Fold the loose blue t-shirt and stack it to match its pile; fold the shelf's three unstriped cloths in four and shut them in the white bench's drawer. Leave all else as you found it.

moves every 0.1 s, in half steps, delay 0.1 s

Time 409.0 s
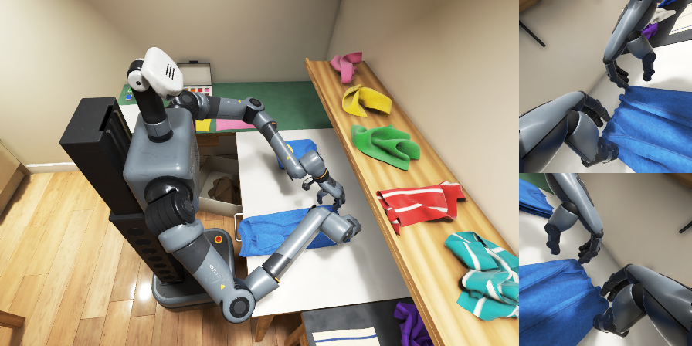C551 R582711356504600503581495558034t517521624i526572625m506572625r485572621e488685292 L576711388504600498406505534041t517482623i526425625m506425625r485425621e495661470

hold
R500504500 L502504498r500501500
R504512502498500502500 L504510499500498502500t500495500i500503500m500501500
R505516505 L506516499501496504500t500500501i500501500m500501500
R507516505498500502500 L508518499502496502500t500495500i500503500m500502500
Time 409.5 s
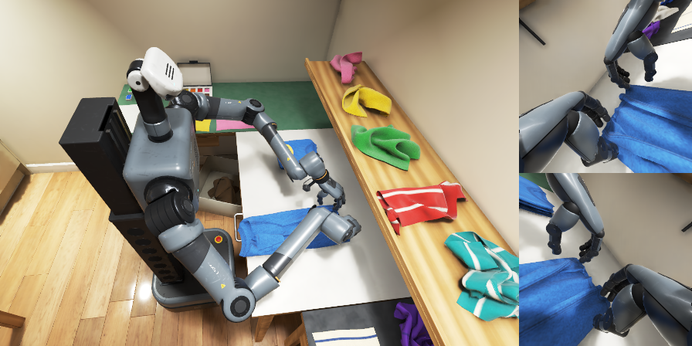C551 R582713357503600502581496559034t517521624i526572625m506572625r485572621e488685293 L577713388503600498406503533037t517480623i526426625m506425625r485425621e495662468

R507520505498500502500 L508518501502494502500t500501500i500499500m500501500
R507520505498500502500 L508520501500494502500t500501500
R507520505498498502500 L508520499500496502500m500499500
R507518505498498502500 L508518499502496502500e506498487
R505516505500500502500 L506514499502496502500
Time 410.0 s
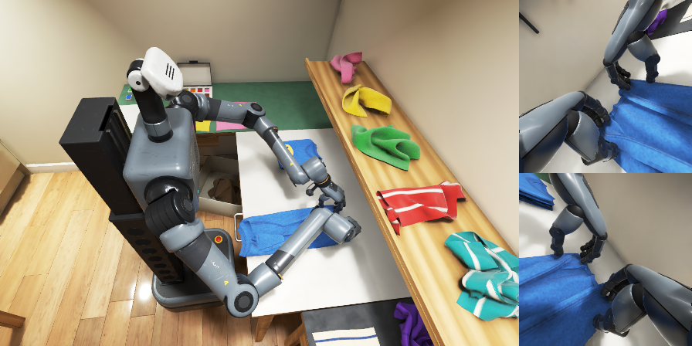C551 R584719358501600500581499559034t517521624i526572625m506572625r485572621e490685295 L579718388501600499404501529038t517481624i526425625m506426625r485425621e496663465

R503512504500500502500 L506512501500496502500
R502506502 L502508500
hold
hold
hold
R500504498 L500502500
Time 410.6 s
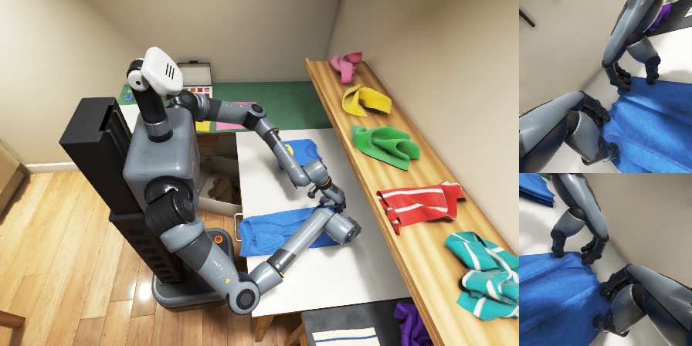C551 R585721358500600500581500559034t517521624i526572625m506572625r485572621e491685296 L580720388500600499404500527039t517481624i526425625m506425625r485425621e496664463

R500508500 L500506500502500500500
R500508500 L500508500
R500508500 L500508500
R500508500 L500508500
R500508500 L500508500
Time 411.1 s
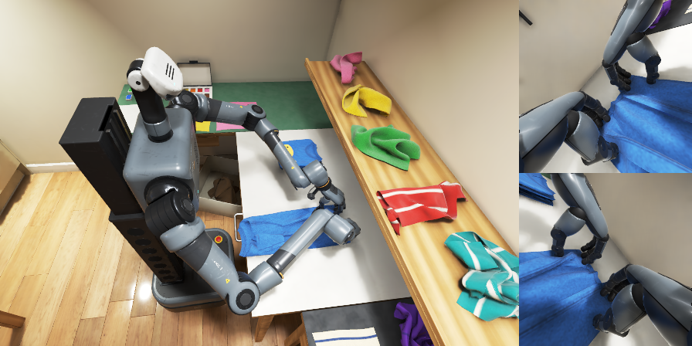C551 R585722358500600500581500559034t517521624i526572625m506572624r485572621e490686297 L580722388500600500404500527039t517481624i526426625m506425625r485425621e496664463

R500508500 L500508500
R500510500 L500508500
R500510500500500502500t500500499
Ri500500499 L500508500
R500510500 L502510500
R500510500
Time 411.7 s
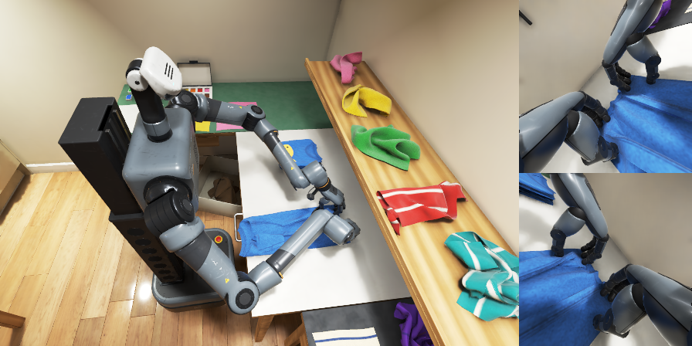C551 R585723358501600500581499559034t517521623i526572624m506572624r485572621e490686297 L580722388501600500404501527038t517481624i526426624m506426624r485425621e496665463

Ri500501500m500501501r500499500
R500510500t500506499i500498500m500499500r500495500 L500510502
Rt501513498i500494499m500497499
Rt501518496i499490498m500496499 Lm500499501
Rt501515496m500496499r500498500 Lt500498500i500501500m500501501r500502500
R498510498t502522493i499487497m500492499r500497500 L498510502t500495500i500504500m500504500r500505500
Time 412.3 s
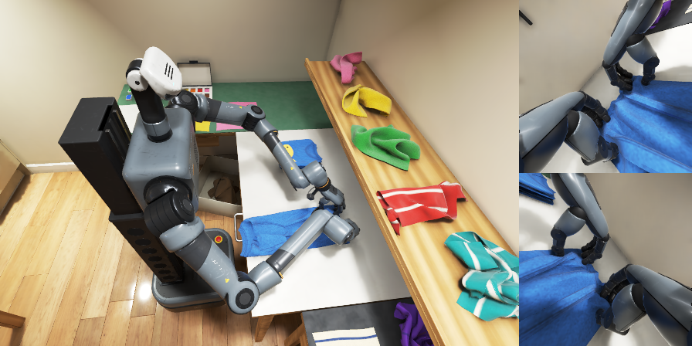C551 R585723358501600500581499559013t518536620i525564623m506568623r486567621e490686297 L580722388501600500404501527038t517481624i526426624m506426624r485426621e496665463

R496510498t503523490i499485495m500491498r500497500 L496510501t500495500m500505500
R497510496t503520491i499486495m500491498r500496500 L494510501t500495500i500504500m500505500r500505500
R497508496t502517492i499486496m500492499r500495500 L494512503t500496500i500504500m500504500r500505500
R495510495i499485495 L494512503t500496500i500504500m500504500r500505500
R495510495t503518491i499484495m500494499r500496500 L494512503t500496500i500505500m500504500r500505500
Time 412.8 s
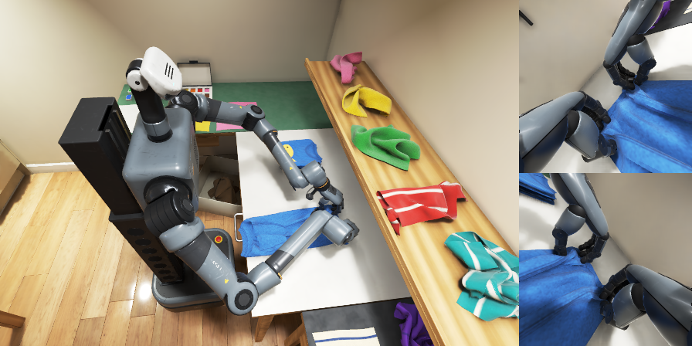C551 R584724358501600500580499559000t518546618i525560623m506559622r486561621e490687296 L579722388501600500404501527027t517474624i526429625m506432624r486434621e496665464

R495512493t503519491i499482494m500492498r500496500 L494512503t500496500m500504501r500505500
Rt503519490 L494512503t500496500i500505500m500504501r500505500
R495512493t503520490i498481493m500492498r500497500 L494512503t500496500i500505500m500504500r500505500
R495514493t504521489i498480492m500491497r500497500 L494512503t500495500i499505500m500505500r500505500
R495514493r500497500 L493512505t500495500i499506500m500505500r500505500
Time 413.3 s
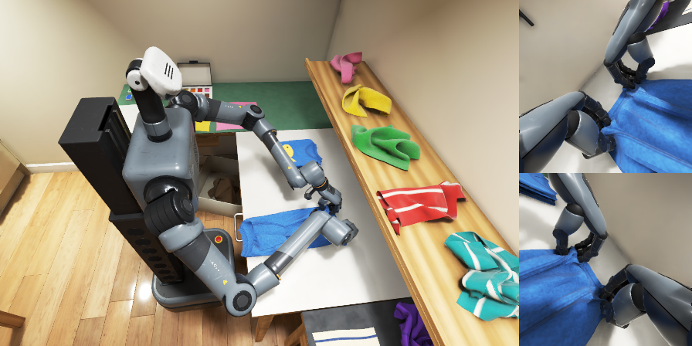C551 R583723357501600501580499559000t517547619i525560624m506558623r487557621e489687295 L577722388501600500404501527016t517468624i525434625m506437625r486441621e495666465

R495514493i498479491m500490496 L493512505t500495500i499507500m500505500r500505500
R493514493t504522488r500498500 L495514505t500495500i499507500m500505500r500505500
R493514491 L495514505t500495500i500503499m500506500r500505500
Ri498478491 L495514505t500494500m500506500r500505500
Lt500494500m500506500r500505500
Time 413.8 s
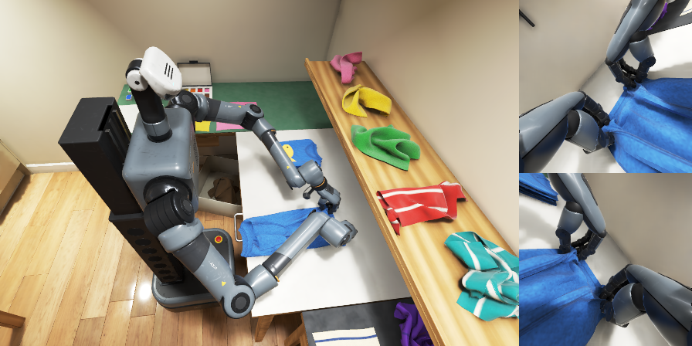C551 R582723357501600501580499559000t517547619i525560624m506558623r487554621e488687294 L576722388501600499404501527005t517462624i525438625m506444625r487449621e495666466

Rm500490496 Lt500493499m500501499
Rr500499500 Lt500492499m500501499
R499514496t504523487 Lt501485495i499508498m500506497r500497500
Ri498478491m500490496 L500512502t503472487i499516494m500511495
Lt506461477i498523490m500515493r500498500
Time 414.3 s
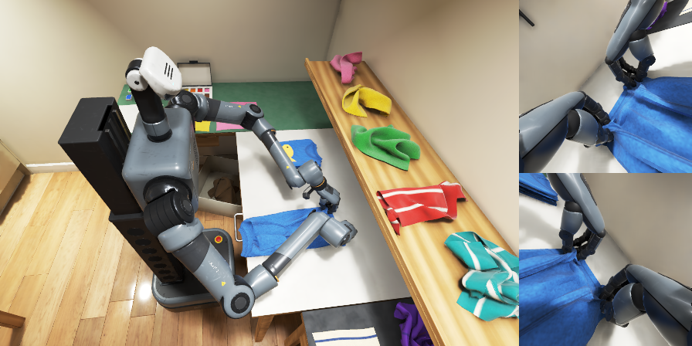C551 R582723357501600501580499559000t517547619i525560624m506557624r487553621e488687294 L576722388501600500404501527001t517459624i525439625m506443625r487450621e495666466

hold
Rt504524487i498477490m500489495r500499500 Li498521491
Lt506464479m500516493
R500514496
hold
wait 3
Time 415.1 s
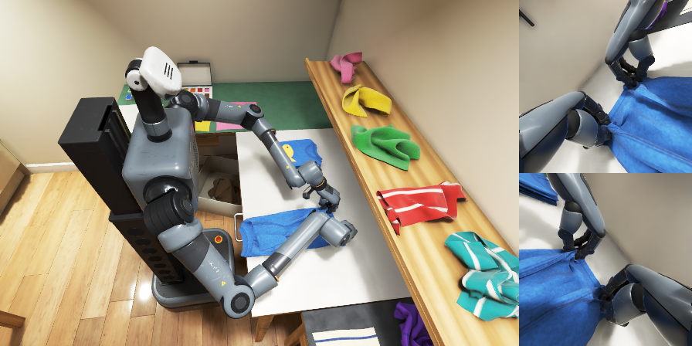C551 R582723357501600501580499559000t517547620i525560625m506557624r487552621e488687294 L576722388501600500404501527000t516455623i525442624m506442626r487449621e495666466

R500510496498500502500 L500508502502498500500
R499504496 L500504502
R497496496500500500500 L500498502500500498500
R496490498500500498500 L496492501500500498500
R494484499t504525486 L494486499500498498500
R492478499498500498500m500489495 L492480499500498496500
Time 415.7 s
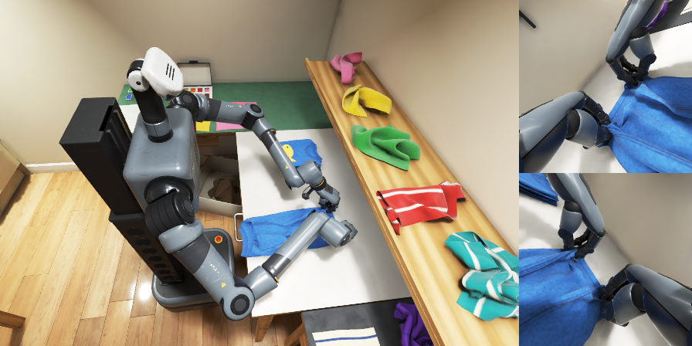C551 R581722356502600500580498560000t517547620i525559625m506557624r487552621e487687293 L575721388502600501404502526000t516455623i525442624m506442626r487449621e494666467

R490476499500500496500 L492478499501500494500
R488476499501500494500 L488478497500500496500
R484474496501500494500r500499500 L485476494503500494500
R480474496501500494500 L481474494503500492500
R476474495501500492500 L474474495501500492500
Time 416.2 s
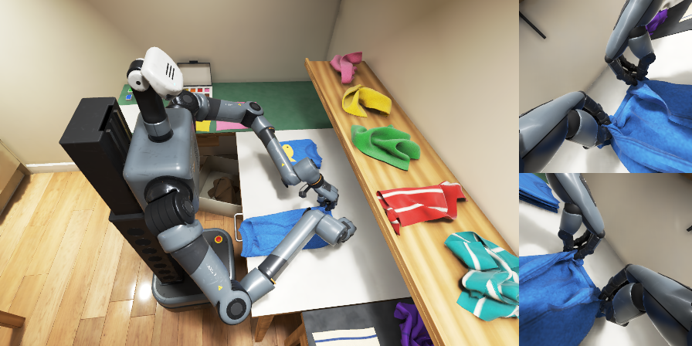C551 R578715355506600501580494560000t517547620i525559625m506557624r487552621e484686289 L572715387507600502404507526000t516455623i525442624m506442626r487449621e494665469

R472472495501500492500 L472472495501500492500
R472476495501500492500 L473476493501500492500
R474478495501500492500 L473480493501500492500e497494510
R474482495503498492500 L474482495503500492500
R475484493503498492500 L477482493503500492500
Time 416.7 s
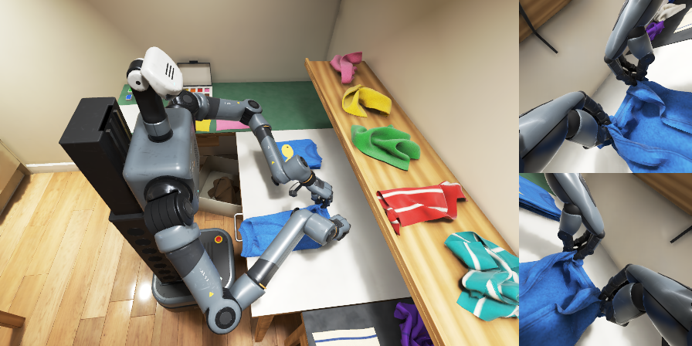C551 R571708354515599502579487560000t517547620i525559625m506557624r487551621e476686284 L565708386516599503404514526000t516455623i525442624m506442626r487449621e492664473

R477486493501500492500 L477486493501500492500
R478488495501500492500 L478490495501500492500
R482490496501500494500 L480492496503500494500
R484492496501500494500 L484494496500500496500
L490496497500500496500
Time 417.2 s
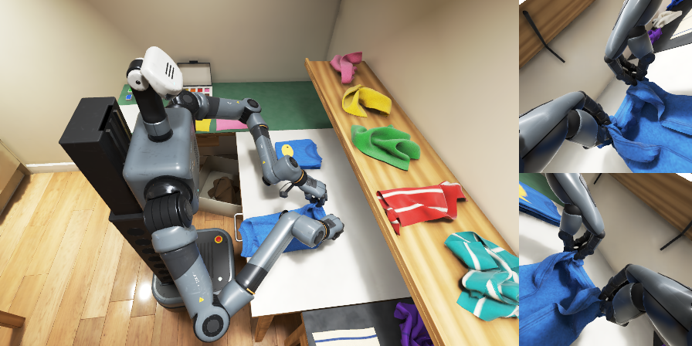C551 R566704352521598504578481560000t517547620i525559625m506557624r487551621e470687281 L560704384522597505406520526000t516455623i525442624m506442626r487449621e491665474

hold
hold
hold
hold
hold
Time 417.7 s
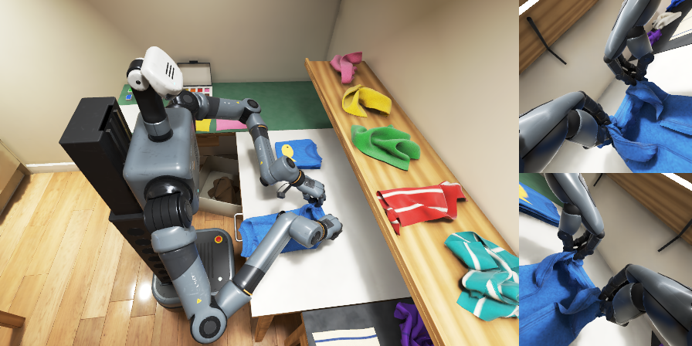C551 R565704352522597504578480560000t517547620i525559625m506557624r487551621e469687281 L559704384524597505406522526000t516455623i525442624m506442626r487449621e491665474

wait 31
B494500500
B482500500
B467500500
B455500500
B447500500
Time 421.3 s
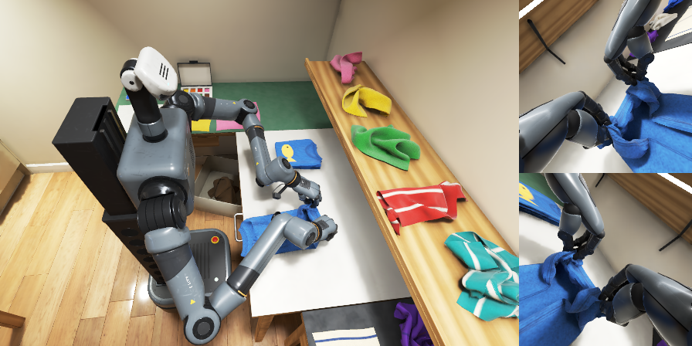C551 R556705351522598504578480560000t517547620i525559625m506557624r487551621e456687279 L550705383523597505406521526000t516455623i525442624m506442626r487449621e478665472

B443500500
B443500500
B448500500
B456500500
B467500500
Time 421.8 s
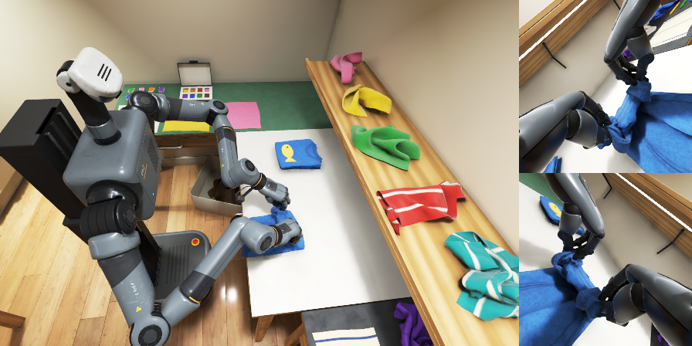C551 R525704347523597504578480560000t517547620i525559625m506557624r487551621e427687275 L519704378524597505406522526000t516455623i525442624m506442626r487449621e449665468

B481500500
hold
hold
hold
hold
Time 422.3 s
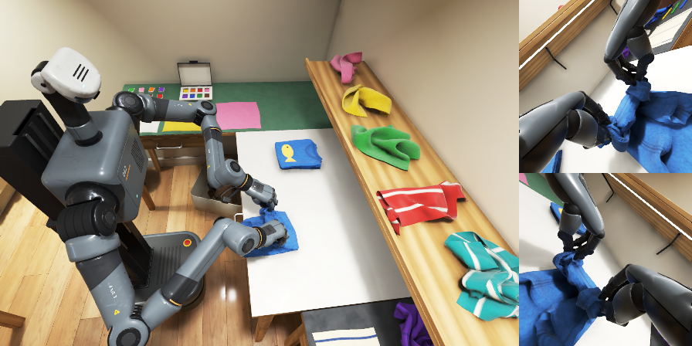C551 R519705346522597504578480560000t517547620i525559625m506557624r487551621e423687274 L513704378523597505406521526000t516455623i525442624m506442626r487449621e445665467

hold
hold
hold
R496502500500500496500 L494504497500500496500
R486504496503502490500 L487504494501500490500
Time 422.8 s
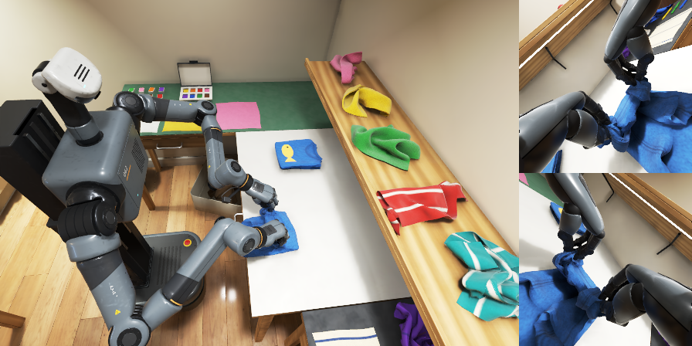C551 R519704346523597504578479560000t517547620i525559625m506557624r487551621e422688274 L513704378524597505406522526000t516455623i525442624m506442626r487449621e444665467

R481504494504502486500 L481504494501498488500
R478504495504502484500 L477506493502498486500
R478508495504502484500 L477510491502498484500
R478512495504502482500 L479512491502498482500
R479514493504502480500 L477514491502498480500
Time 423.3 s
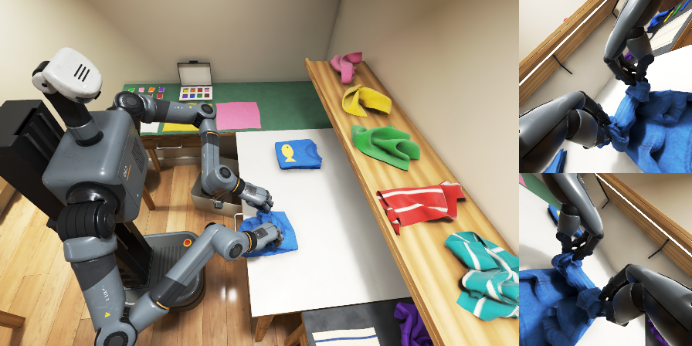C551 R514706344536593507575467557000t517547620i525559625m506557624r487551621e409692274 L508706376537593507409534525000t516454622i525442624m506442626r487449621e443670466

R479514493504502480500 L477516493502498480500
R479516493504502480500m500489495 L479516493502500482500
R480516496504502480500i498477490 L480518496502498482500e495514493
R480518496504502482500 L482518496500498480500e495514491
R482520496504502482500 L482520496502498482500e495516491
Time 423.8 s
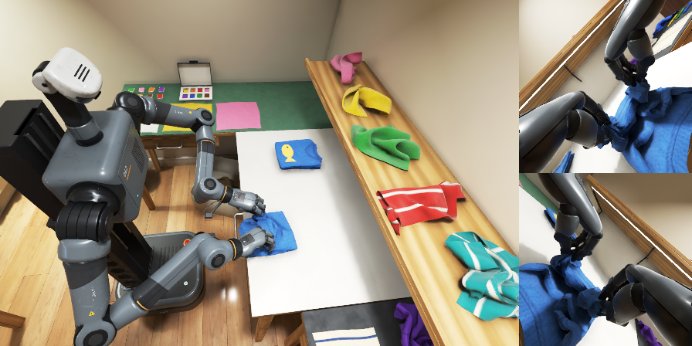C551 R509710343553584511568451554000t517547620i525559625m506557624r487551621e391698279 L502710374553584510416550524000t516454622i525442624m506442626r487449621e441675464

R486522496504502482500i498476490m500489495 L484520496502498484500
R488520497504502484500 L488518497502498484500
R488518497503502488500t505526485i498476489 L490516499501498488500
R490514497503502490500m500488495r500499500 L492514499501498490500
R496508500t505527485 L496508500501500494500
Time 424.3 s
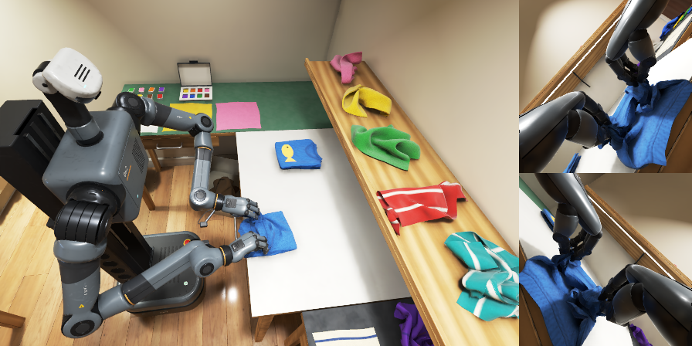C551 R505715342564576512562440551000t517546620i524558625m506556624r487551621e379701287 L499714373564576513424561523000t515454622i525442624m506442626r487449621e439679462

hold
Ri498476489m500488494
Rr500499500 L500500500
hold
hold
R498500500506500499500 L498502500494500497500
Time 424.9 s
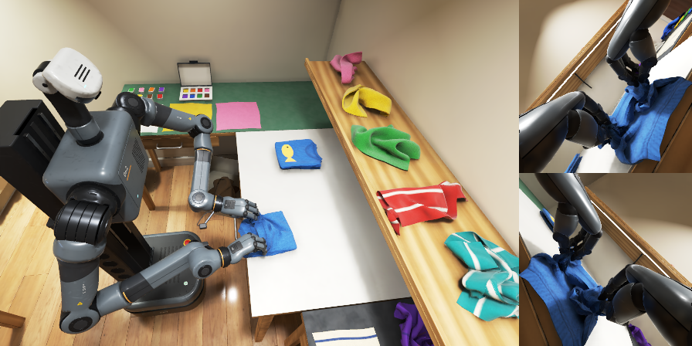C551 R505715342565575513561438550000t517546620i524558625m506556625r487549621e379702287 L499715373566574513425562524000t515454622i525442624m506442626r487449621e439679462

R498500498515498496500 L498502502487502492500
R499502496521498497500 L498502504481504490500
R498504498525496497500 L496502501479504487500
R498504498529496496500 L496504501475504487500e491504511
R499504496531496494500t505528484 L498506502473504487500
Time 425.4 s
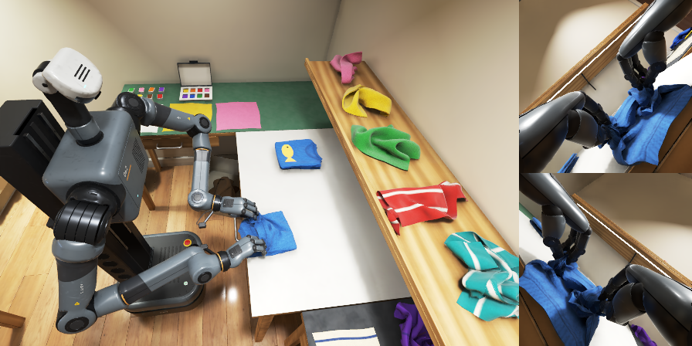C551 R505715342567569527558429540000t517546620i524558625m506556625r487549621e377701287 L498715373572569500431571515000t515454622i525442624m506442626r487449621e436681465

R499504496531496494500 L500504504474504485500
R498504498529496496500 L498504504474504485500
R498504498529498496500 L496506503474504485500
R499504496527498495500 L498504504476504485500
R498504498525496497500 L498504502479502489500e496506498
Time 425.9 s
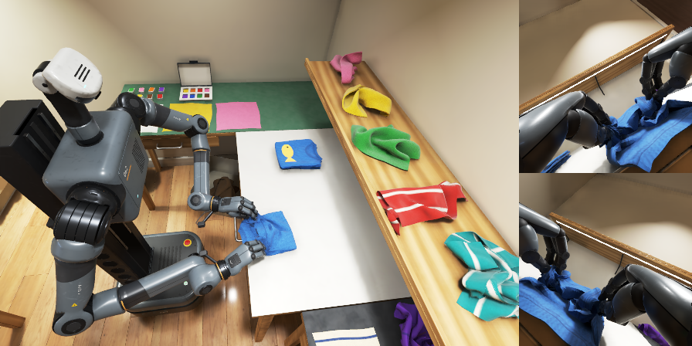C551 R504716342569556547554418519000t517546621i524558625m506556625r487549621e376700286 L498716373581556481443582498000t515454622i525442624m506442627r487449621e432684467

R500504500521496497500 L498504500483502492500
R500502500512498498500 L500502500489502493500
R500500500
hold
hold
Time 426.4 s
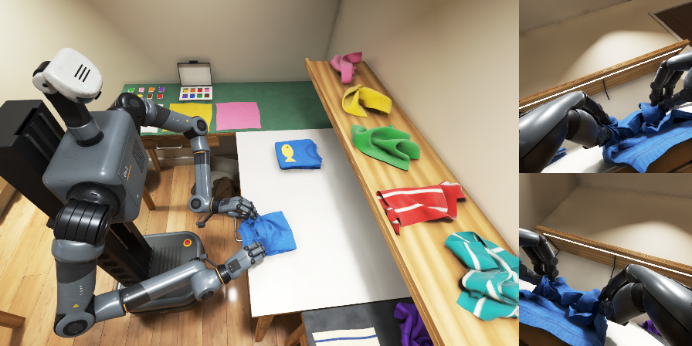C551 R504716342568548555552415510000t517546621i524558625m506556625r487549621e377700285 L498717373584548475448585490000t515454622i525442624m506442627r487449621e432685466

R500498500t505526485i498477489m500489494r500501500 L500498500t507469482i499518492m500516492r500499500
Rt503514493i499486494m500495497r499506501 L502496500t504483491i499510496m500509495r499494500
R500496500t501493501i500500498m500506499r499511500 L502494500t502506499i500498499m500497497r499492500
R500496500t500481503i501508499m500511500r499514500 L502494500t501519501i501492501m500491498r499488500
R502496500t500479503i501509499m500511499 L502494500t502521501i501490501m500491498
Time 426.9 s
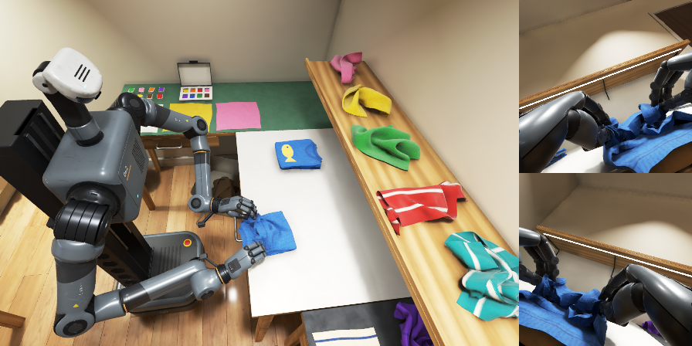C551 R504716342568548555552415510003t517541621i525559624m506561624r486559621e377700285 L498716373584548475448585490003t517459622i525440623m506439624r486441621e432684466

R502496500t499483502i501509500m500507500r499508500 L502496502m500492500r499491500
R502494500t500494500i500504500 L502496502t500506501i500497501m500498501
R500494500i500501501 L502494500500498500500m500500501
R500496500498500502500 Li500501500
R500498500t500505500r500497500 L500496500t500499500
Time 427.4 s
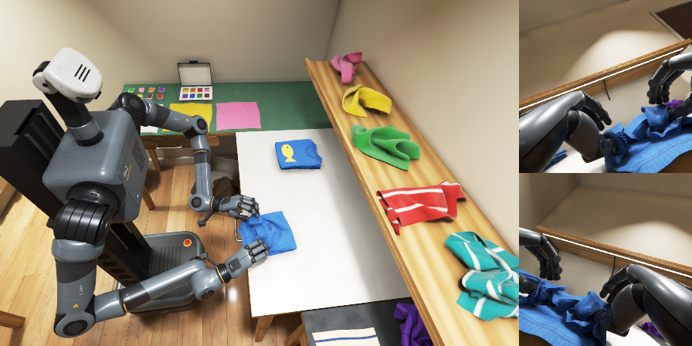C551 R505714342568549555552415511025t517526623i525568625m506567624r486567621e378700285 L499714373584548475448585490025t517474624i525432625m506433625r486433621e432684466

Rt500510499i500497499m500498500
Rt501515497i500494498m500497499
Rt501511497m500497499r500498500
Rt500504499i500498500m500498500r500498500
Rt500497501i500501500r500498500
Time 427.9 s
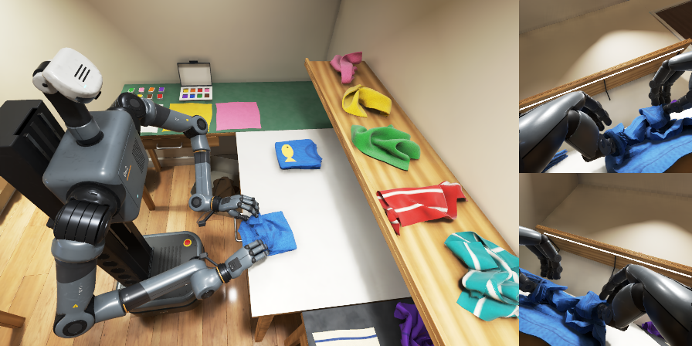C551 R505714342568549554552415511007t518539621i525563624m506564624r486563621e378700285 L499714373584548475448585490024t517474624i525433625m506433625r486432621e432684466

Rt499495502i500502501m500500501r500498500
Rt500495502r500498500
hold
Rt500498501
Rm500499500r500499500 Lt500501500i500498500m500498500r500499500
R496498500t500497500i500502500m500501500r500501500 L494500499500500502500t500505500i500495500m500495500r500495500
R488496497500500502500t500493500i500505500m500504500r499507500 L488498500500500504500
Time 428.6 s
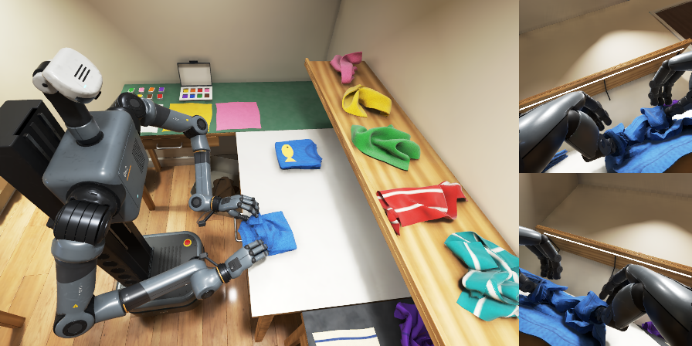C551 R504714342568549554552416511015t517533623i525565624m506564624r486560621e377700285 L498714373584549475448585490027t517475624i525431625m506431625r485431621e432684467

R482494496t500489500i501507500m500507500r499510500 L482496502500500504500
R480494496500500504500m500507500r499510500 L480494500500500504500
R483494494501500504500 L480494500500500504500
R483494494501500504500 L480494501498500504500
R486492496499500506500 L484494500497500506500e499494506
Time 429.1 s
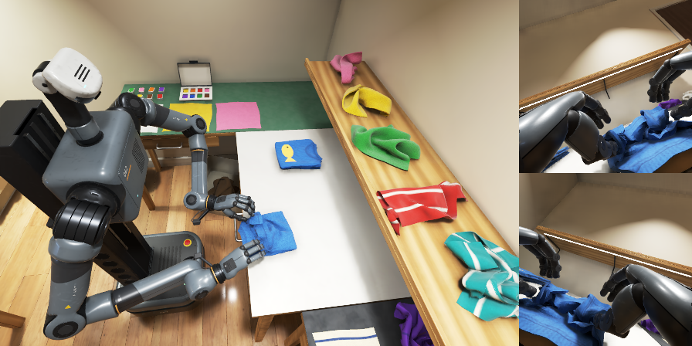C551 R500713340566551555555417510033t517522623i526572624m506572624r485572621e372697283 L493713373582552475444582489034t517478624i526428625m506428625r485428621e430685469

R490490499497500506500 L490492501501500506500e503492506
R494488499489500507500 L496490500509502511500
R500486500476500511500 L500486500516502518500
R504482502470498514500 L502482498521502523500
R503482504470496514500 L504482499523502523500
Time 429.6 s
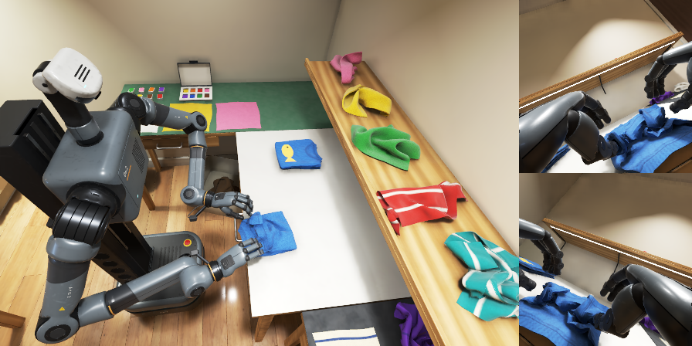C551 R498710340561565546562425523033t517522623i526572624m506572624r485572621e372694280 L492710373573565480433574498034t517479624i526428625m506428625r485428621e432681471

R501480504470496514500 L504480499525502525500e520474502
R501480504468498514500 L504478499525504525500e524470499
R503480504468498514500 L504480499525504525500e525470495
R503480504468496514500 L504480499525502525500
R503482504468496514500 L504482497525502525500
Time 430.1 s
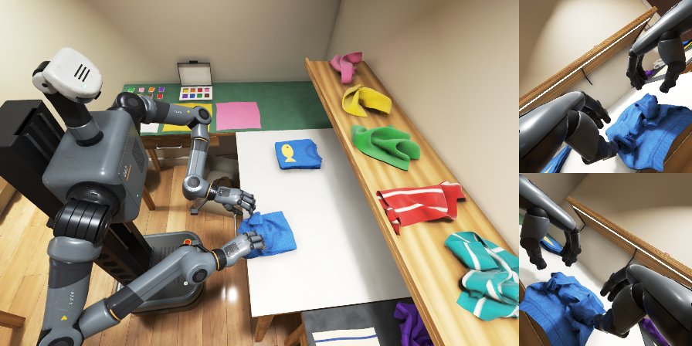C551 R499705340550583525570445545033t517522623i526572624m506572624r485572621e383688270 L492705374554584496417554515034t517479624i526428625m506428625r485428621e438674470

R503486506468498514500 L504484497525502525500
R505486507474498517500 L506486497519504525500
R507488505483498522500 L508490499509504525500
R510492503489496523500 L510492501501502524500
R514492504493496523500 L514492504497500524500
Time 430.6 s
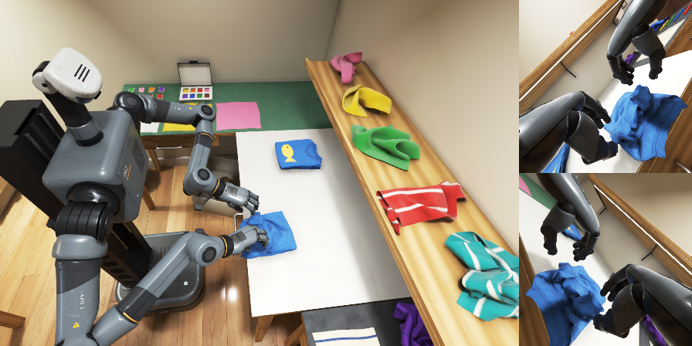C551 R500702341534594507576469557033t517522623i526572624m506572624r485572621e401678262 L493703373533594506408530524034t517479624i526428625m506428625r485428621e442669467

R518492504495498524500 L518492502497500524500
R520492504497500524500 L520494502497502524500e508482501
R522494505497498524500 L520494502495502522500e508482501
R520496504497498522500 L522494503495500522500
R522494505496498520500 L522494503496500520500
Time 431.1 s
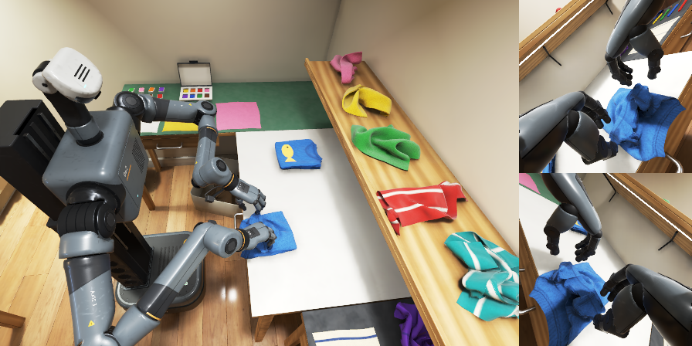C551 R504701342512599503580489559033t517522623i526572624m506572624r485572621e418671261 L498701374511599502403510524034t517479624i526428625m506428625r485428621e444665467

R522496505496498520500 L522494503496502518500
R522496505498500518500 L522498503498502518500
R520498504498500516500 L520500502498500516500
R518498502496498514500 L518498502498500514500
R514498504497498512500 L516498502497502512500
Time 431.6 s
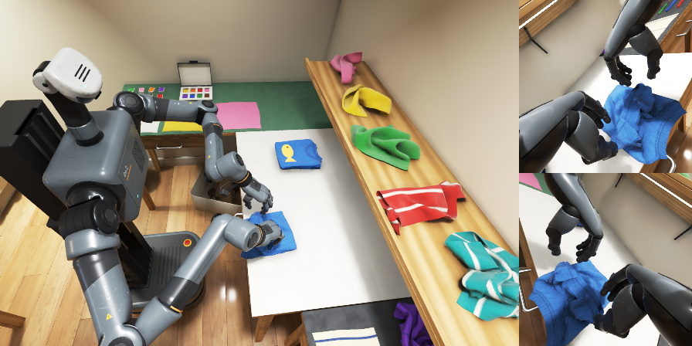C551 R509701343495600499580505560033t517522623i526572624m506572624r485572621e430669265 L503701375495600499403495525034t517479624i526428625m506428625r485428621e446663466

R510498503499500506500 L508498499497500508500
L502498500
R500500500500500500500 L500498500
hold
hold
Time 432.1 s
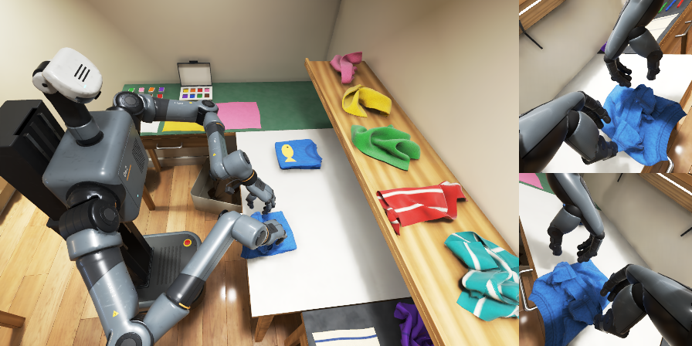C551 R511700343492600499580507560033t517522623i526572624m506572624r485572621e432669267 L504700375491600498404492525034t517479624i526428625m506428625r485428621e447662465

hold
hold
L500500502
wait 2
R506500501500500504500 L506500501500500504500
R512500501499502510500 L512500499499500508500
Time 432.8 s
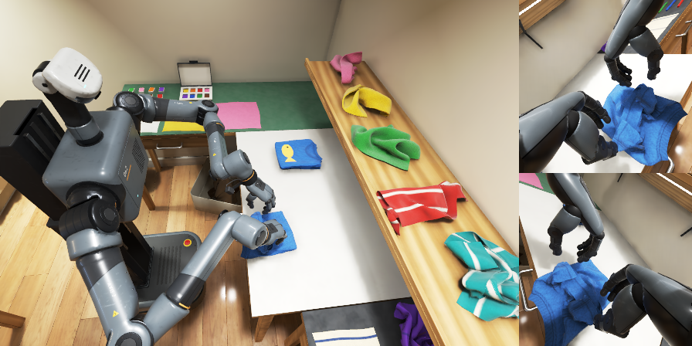C551 R511700343492600498580508560033t517522623i526572624m506572624r485572621e433669267 L504701375491600498404492525034t517479624i526428625m506428625r485428621e447662465

R516502504499502512500 L516502500499500512500
R518502504497500512500 L516504502499500512500
R517504506496500514500 L516504502498498514500
R519502506496502516500 L516504500498498516500
R520504504496502516500 L518504500498500516500
